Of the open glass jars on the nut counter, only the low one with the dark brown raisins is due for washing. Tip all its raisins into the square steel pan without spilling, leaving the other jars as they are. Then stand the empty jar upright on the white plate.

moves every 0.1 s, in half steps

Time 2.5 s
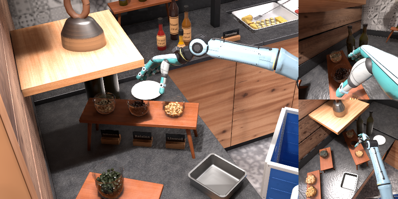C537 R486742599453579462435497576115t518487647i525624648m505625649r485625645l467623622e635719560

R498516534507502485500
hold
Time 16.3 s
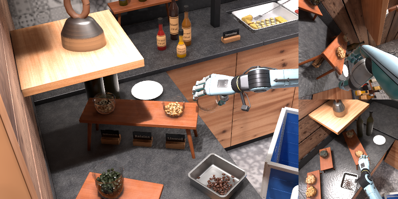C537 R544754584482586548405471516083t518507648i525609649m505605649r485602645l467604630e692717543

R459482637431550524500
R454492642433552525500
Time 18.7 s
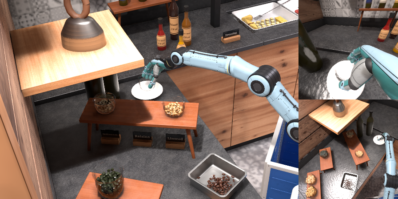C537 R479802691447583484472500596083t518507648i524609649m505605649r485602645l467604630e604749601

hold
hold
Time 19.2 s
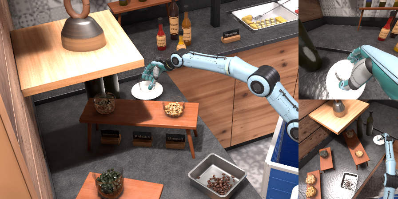C537 R479803691447583485472500596083t518507648i524609649m505605649r485602645l467604630e604749601

R500510500
R500514500
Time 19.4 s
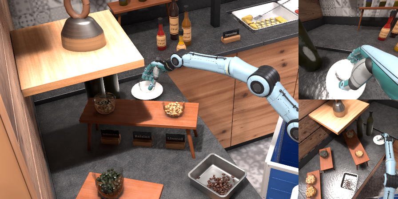C537 R479804691447583485472500596083t518507648i524609649m505605649r485602645l467604630e604749602

R500514500
R502512500
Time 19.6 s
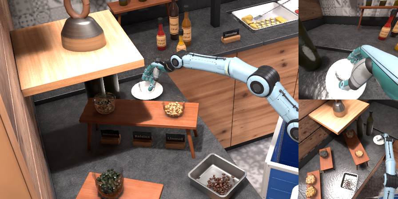C537 R479806692447583485472500596083t518507648i524609649m505605649r485602645l467604630e604750602

R502514500
R502514500
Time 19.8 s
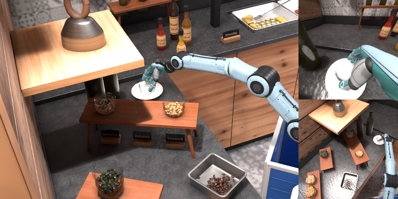C537 R479807692447583485472500596083t518507648i524609649m505605649r485602645l467604630e604750602

R500514500
R500514500
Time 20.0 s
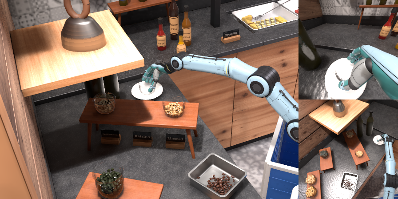C537 R479807692447583485472500596083t518507648i524609649m505605649r485602645l467604630e604750602

R500516500
R500498500
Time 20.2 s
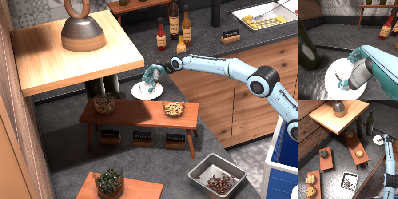C537 R479808692447583485472499596083t519507648i525609649m505605649r485602645l467604630e604750602

Rt500531497
hold
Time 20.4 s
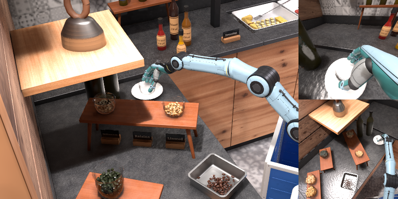C537 R479807692447583485472500596083t519507648i525609649m505605649r485602645l467604630e604750602

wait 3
Rt500520499i499488501m501492500
Rt500505500i500497500m500498500
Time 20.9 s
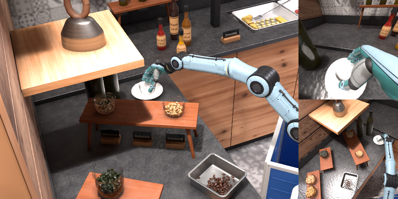C537 R479807692447583485472500596083t518506648i525609649m505605649r485602645l467604630e604750602

R500496500t500499500i500501500m500501500
Rr500501500l500501500
R502494498i500501500m500501500r500502500l500502500
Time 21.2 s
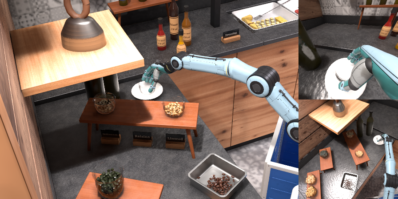C537 R479807692447583485472500596087t518504648i525611649m505607649r485602645l467604630e604750602

R502492498t501500500m500501500l500502500
R502488500t501497500i500503500m500504500r500504500l500503499
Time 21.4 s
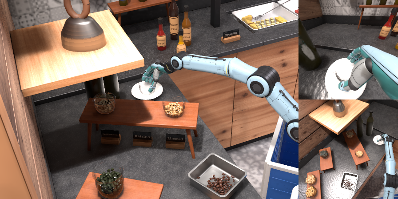C537 R479807691447583485472500596088t518504648i525612649m505608649r485603645l467606630e604750602

R504484501t500492500i500506500m500509500r500510500l500508497
R508472503t500488500i500506501m500511500r500513500l500509496
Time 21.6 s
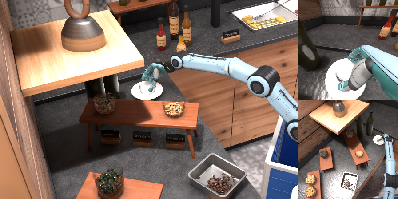C537 R479806691447583485472500596092t518502648i525613649m505610649r485605645l467607630e604750602

R511460504t500489499i500506500m500511500r500512500l500509496
R519440505t500491499m500509500r500509500l500508496
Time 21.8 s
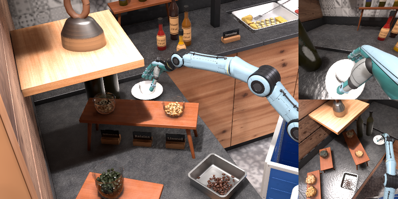C537 R480803692447583485472500596110t518492648i525619650m505619649r485617645l468612627e605749601

R525426507i500505499r500508500
R537410511r500506500l499507497
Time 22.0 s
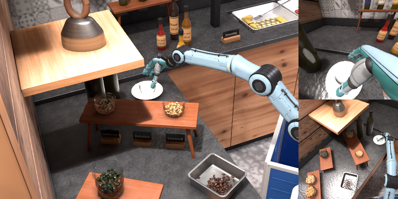C537 R482797692447583485472500596115t518487647i525622649m504624649r485622645l468616626e606747601

R543400512l499507496
R548398515l499506497
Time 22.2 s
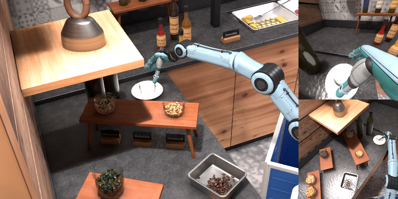C537 R485790693447583485472500596115t518487647i525624648m504625649r485625645l467620624e608745601

R546408514
R539428511
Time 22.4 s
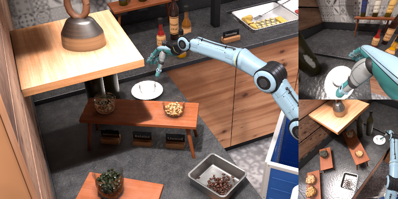C537 R488783694447583485472500596115t518487647i525624648m504625649r485625645l467623622e611743601

R525452507
R514474502
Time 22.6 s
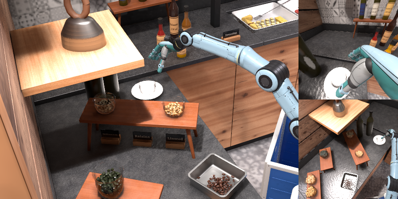C537 R492777695447583485472500596115t518487647i525624648m504625649r485625645l467623622e612742600

hold
R504494501
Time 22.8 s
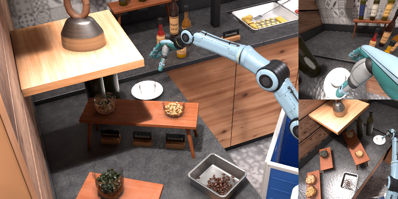C537 R492775695447583485472500596115t518487647i525624648m504625649r485625645l467623622e612742600

hold
hold
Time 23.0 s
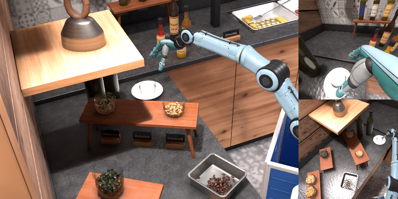C537 R492775695447583485472500596115t518487647i525624648m504625649r485625645l467623622e613742600

R500500500
hold
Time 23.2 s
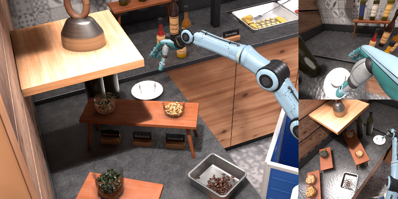C537 R492775695447583485472500596115t518487647i525624648m504625649r485625645l467623622e613742600

hold
hold
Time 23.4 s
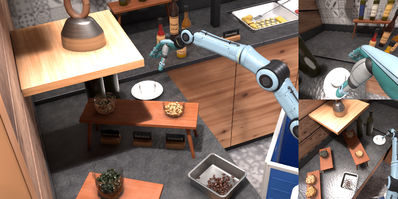C537 R492775695447583485472500596115t518487647i525624648m504625649r485625645l467623622e612742601

hold
hold
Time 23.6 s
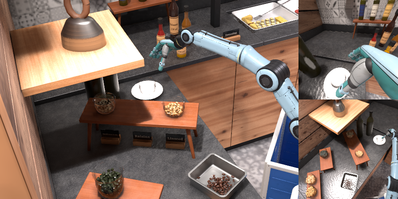C537 R492775695447583485472500596115t518487647i525624648m504625649r485625645l467623622e612742600

hold
hold
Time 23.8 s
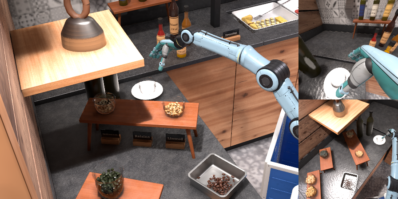C537 R492775695447583485472500596115t518487647i525624648m504625649r485625645l467623622e612742600

done
